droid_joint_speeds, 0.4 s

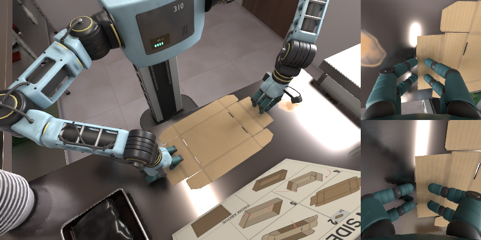R joints 85 65 -96 114 89 -75 -41, 428 -230 -5, 1 14 -99, 0 99 14, 23, tips 19 -20 109, 19 19 109, -19 19 109, -19 -20 109. L joints -51 135 35 114 -63 49 -45, 430 183 17, 0 -21 -98, -1 -98 21, 12, tips 19 14 131, 19 -14 131, -19 -14 131, -19 14 131. Torso joints 591. Base. Camera 634 -245 617, -46 21 -86, 52 85 -7

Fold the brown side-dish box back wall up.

[-0.01, -0.08, 0.00, -0.01, -0.02, 0.01, 0.07, 0.79, 0.000, 0.000, 0.000, 0.000, 0.000, 0.000, 0.000, 0.000, 0.000, 0.000, 0.000, 0.000, -0.04, 0.09, 0.03, -0.01, 0.01, -0.04, 0.07, 0.89, 0.000, 0.000, 0.000, 0.000, 0.000, 0.000, 0.000, 0.000, 0.000, 0.000, 0.000, 0.000, 0.000, 0.000, 0.000, 0.000]
